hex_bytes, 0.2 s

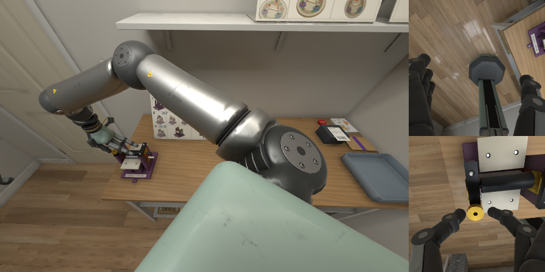R -420 522 375, 3 100 0, 100 -3 -4, 32, tips 0 -26 145, 23 103 129, 0 24 146, -23 100 131. L -547 330 84, 0 100 0, 59 0 81, 126, tips 0 76 145, 23 -74 147, 0 -74 147, -23 -74 147. Base. Head -54 48. Camera 703, 0 74 67, 100 0 0

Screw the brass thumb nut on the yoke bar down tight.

8097FB804802827285BE0800800800800800800800800800800800800800800800800800800000800800800800800800800800800800800800800800800800800
